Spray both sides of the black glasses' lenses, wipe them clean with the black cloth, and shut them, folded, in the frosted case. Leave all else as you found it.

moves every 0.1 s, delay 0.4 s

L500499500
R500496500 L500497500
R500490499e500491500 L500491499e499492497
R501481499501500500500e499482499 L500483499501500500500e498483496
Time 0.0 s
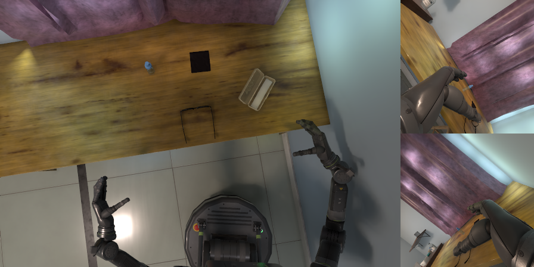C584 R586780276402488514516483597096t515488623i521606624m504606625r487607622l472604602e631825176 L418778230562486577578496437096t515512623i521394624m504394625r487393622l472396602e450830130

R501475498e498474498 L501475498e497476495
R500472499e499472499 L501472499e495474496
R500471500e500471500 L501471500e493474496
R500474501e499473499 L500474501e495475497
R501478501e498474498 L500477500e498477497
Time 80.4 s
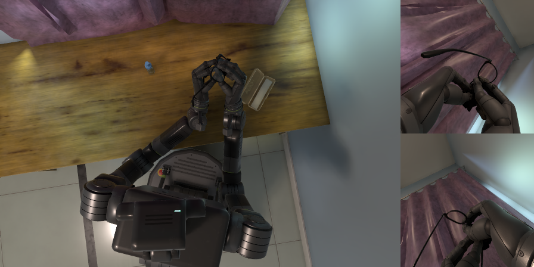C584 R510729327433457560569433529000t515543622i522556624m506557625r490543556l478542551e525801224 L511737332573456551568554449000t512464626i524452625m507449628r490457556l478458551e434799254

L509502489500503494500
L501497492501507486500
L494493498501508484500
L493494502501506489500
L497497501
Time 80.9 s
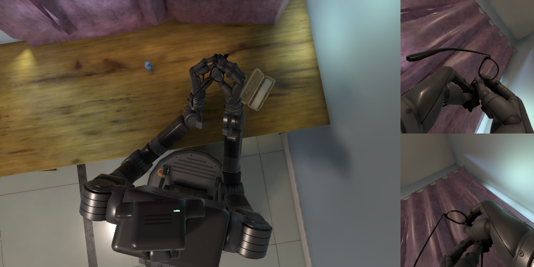C584 R510729327433457560569433529000t515543622i522556624m506557625r490543556l478542551e525801224 L511739334575467557563562453000t512464626i524452625m507449628r490457556l478458551e433800253

hold
hold
hold
L496499505500496506500
L493499510499493512500
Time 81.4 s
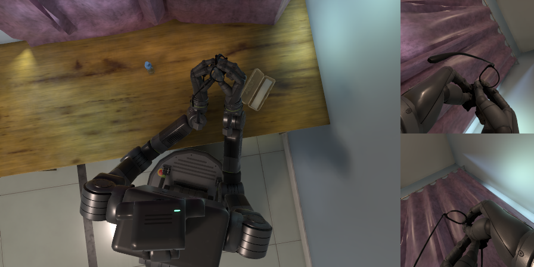C584 R510729328433457560569433529000t515543622i522556624m506557625r490543556l478542551e525801224 L510737332573452549569551448000t512464626i524452625m507449628r490457556l478458551e432799256

L492501508499494511500
L492504500500497506500
L489507491500497506500
L484507486499496509500e481506484
L483505489499497507500e478504489
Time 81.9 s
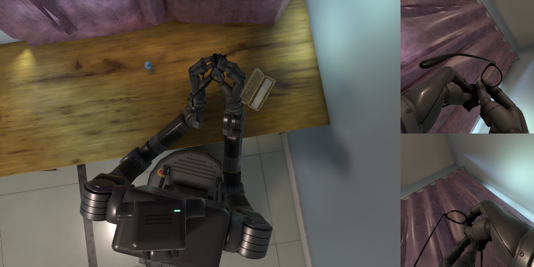C584 R510729327433457560569433529000t515543622i522556624m506557625r490543556l478542551e525801224 L508737334574460554566557451000t512464626i524452625m507449628r490457556l478458551e432799255

L483502495e478501498
L482500500501502501500e475499504
L480501503501506502500e469497507
L484501508502512503500e464492516
L491500512503517504500e460484530
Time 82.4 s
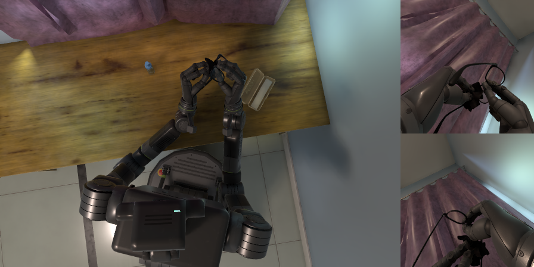C584 R510729327433457560569433529000t515543622i522556624m506557625r490543556l478542551e525801224 L502740331575469558562564454000t512464626i524452625m507449628r490457556l478458551e425801250

L497500515503519505500e457475541
L499501515502520506500
L499501515502520506500
L498501515503520506500
L498500515503520505500
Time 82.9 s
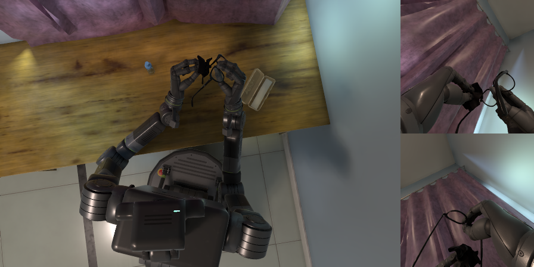C584 R510729327433457560569433529000t515543622i522556624m506557625r490543556l478542551e525801224 L495741333586471542550568446000t512464626i524452625m507449628r490457556l478458551e409798256

L499500515503520505500
L500500515502520505500t504481494
L500500515502520506500
L500500514502520506500t504482495
L500500513503519505500t504480493i497507497m498510494
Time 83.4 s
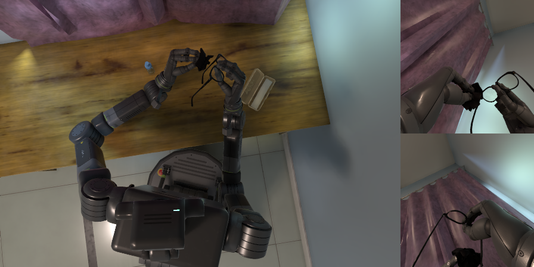C584 R510729328433457560569433529000t515543622i522556624m506557625r490543556l478542551e525801224 L495742340597478510523574437000t512464626i524452625m507449628r490457556l478458551e391779278

L500500510502515504500t503482495i498506498m498509495
L501499506501510504500
Li498505498
hold
hold
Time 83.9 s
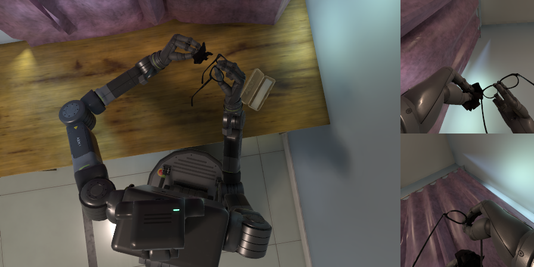C584 R510730328433457560569433529000t515543622i522556624m506557625r490543556l478542551e525801224 L494743346596487477495578438000t512464626i524453625m507449628r490457556l478458551e390759294

L500499499500500500500
hold
hold
L501498495499499497500
L501497491498497494500
L501496485496495489500
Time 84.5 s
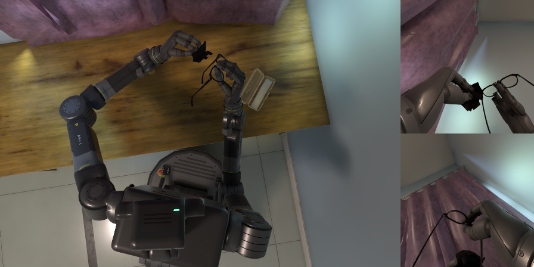C584 R510730328433457560569433529000t515543622i522556624m506557625r490543556l478542551e525801224 L494744347595490471489578438000t512464626i524452625m506449628r490457556l478458551e392755297

L500496481495493485500
L500496478494492483500
L500495478493491482500
L500495477493491482500
L501496477493491482500t504481494m499510495e514532478
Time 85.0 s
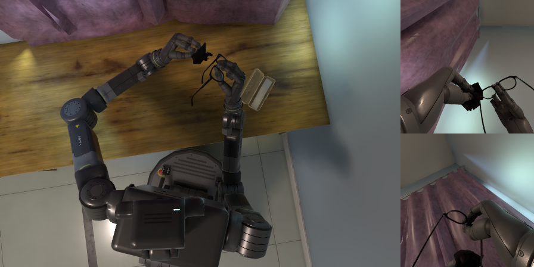C584 R510730328433457560569433529000t515543622i522556624m506557625r490543556l478542551e525801224 L494743345595482475498577436000t512464626i524452625m506449628r490457556l478458551e392760294

L501495478493492482500t504483495
L501495478493492482500
L501495478493491482500
L501495477493491482500
L503494478494492482500
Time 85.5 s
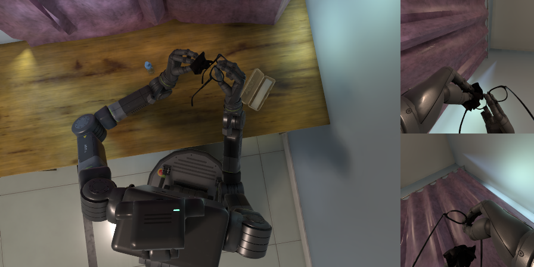C584 R510729328433457560569433529000t515543622i522556624m506557625r490543556l478542551e525801224 L493740335588452492529565430000t512464626i524452625m506449628r490457556l478458551e395776283

L504493480494492484500
L508491483495493487500
L513490487496493491500
L519487491498495496500
L522486494498495500500
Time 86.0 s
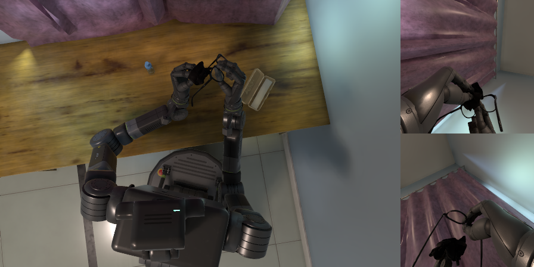C584 R510729328433457560569433529000t515543622i522556624m506557625r490543556l478542551e525801224 L493737325569428511556543430000t512464626i524452625m506449628r490457556l478458551e408790271

L522485497499496502500
L520487498499497502500
L514490500
L507494501e506497505
L502496501
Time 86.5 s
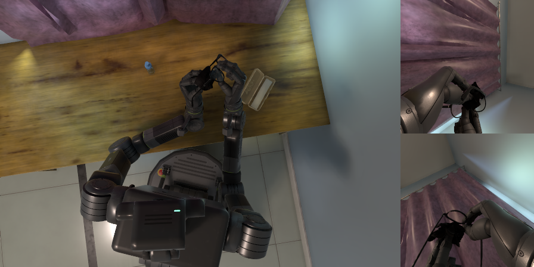C584 R510729327433457560569433529000t515543622i522556624m506557625r490543556l478542551e525801224 L498732320557421522568531434000t512464626i524452625m506449628r490457556l478458551e423795265

hold
hold
hold
hold
hold
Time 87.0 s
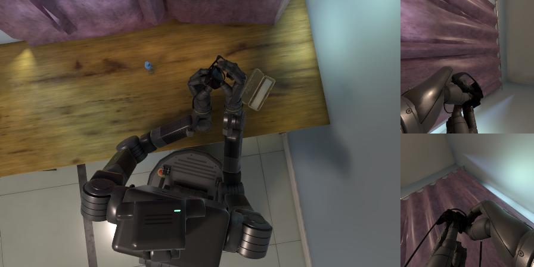C584 R510729327433457560569433529000t516543622i522557625m506556624r490543556l478542551e525801224 L505727320558422525570531436000t512464626i524453625m506449628r490457556l478458551e429794267

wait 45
L499497501501501499500
L499495502501503498500
L501495498501504497500
L504497493501504497500
L508501492500501499500
L509504496499497502500
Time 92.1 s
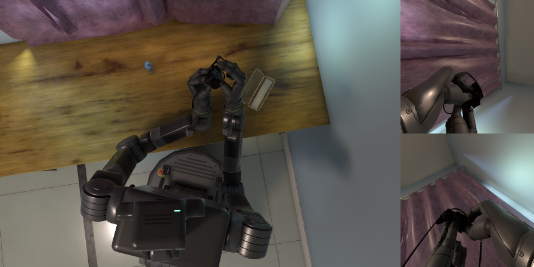C584 R510729327433457560569433529000t516543622i522557625m506556624r490543556l478542551e525801224 L505727320558422525570531436000t512464626i524453625m506449628r490457556l478458551e429794267

L504504503498493506500
L497501508498491507500
L492496508500497502500
L491494504502505496500
L495494497502509493500
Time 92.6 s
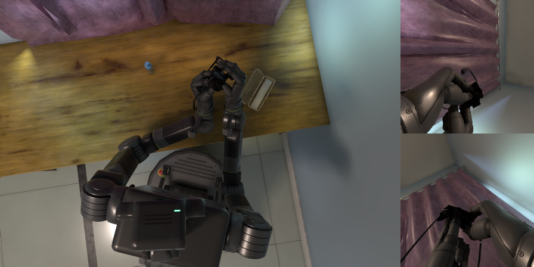C584 R510729327433457560569433529000t516543622i522558625m506556624r490543556l478542551e525801224 L508727318557421524569531435000t512464626i524453625m506449628r490457556l478458551e431794267

L502497491501507495500
L508501491500502498500
L510505495500497502500
L505504503498492506500
L498501508498491508500
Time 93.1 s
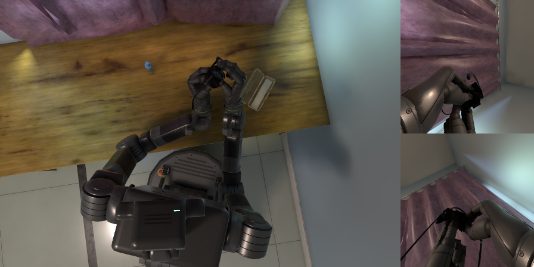C584 R510729328433457560569433529000t516543622i522558625m506556624r490543556l478542551e525801224 L505726320557421522568530433000t512464626i524453625m506449628r490457556l478458551e429794267

L494498506499497503500
L495497501501504497500
L498496499501505495500
hold
L500499499
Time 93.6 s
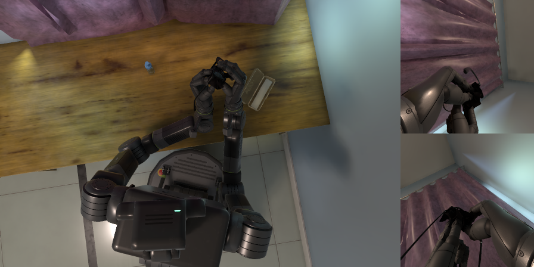C584 R510729328433457560569433529000t516543622i522558625m506556624r490543556l478542551e525801224 L507727320560425528571534438000t512464626i524453625m506449628r490457556l478458551e431795265

hold
hold
hold
hold
L497497502501501499500
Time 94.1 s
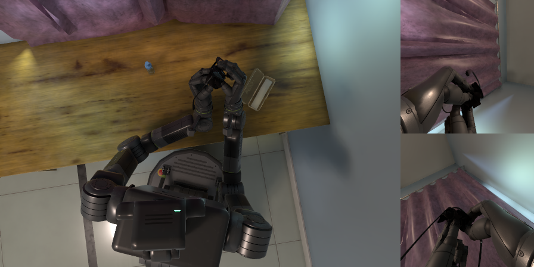C584 R510729328433457560569433529000t516543622i522558625m506556624r490543556l478542551e525801224 L506726320558422524570531435000t512464626i524453625m506449628r490457556l478458551e430794266

L495496503501502499500
L497496498501503498500
L503498492501504497500
L508502491500501499500
L510505496499497502500
L505505503498492507500e502501497
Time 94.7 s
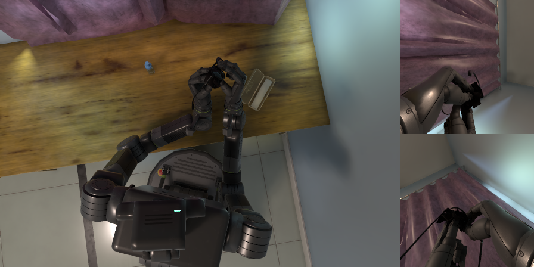C584 R510729327433457560569433529000t516543622i522558625m506556624r490543556l478542551e525801224 L505726320557421523569531435000t512464626i524453625m506449628r490457556l478458551e429794267

L498501508497489509500e497501498
L492498510498492506500e494500500
L491496507500498501500
L497496500501504496500t504481494
L504498494502507494500t504479493i497507497m499511494
